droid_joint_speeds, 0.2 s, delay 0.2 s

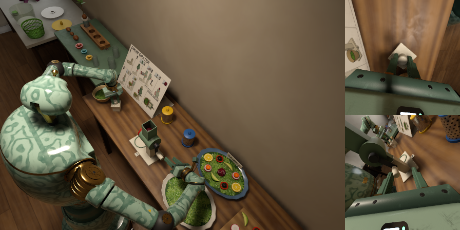R joints 57 60 -77 79 -48 77 88, 459 -238 119, -1 94 -33, 78 -20 -59, 50. L joints 61 61 -70 105 105 -96 -30, 436 309 79, -2 -9 -100, -98 20 0, 24. Torso joints 344. Base. Camera 72 -656 1275, 40 45 -80, 79 -61 5

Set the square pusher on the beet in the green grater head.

[0.01, 0.08, 0.01, 0.05, 0.00, 0.04, 0.00, 0.55, 0.07, 0.03, 0.01, 0.05, 0.10, -0.09, 0.06, 0.89, 0.000, 0.000, 0.000, 0.00]
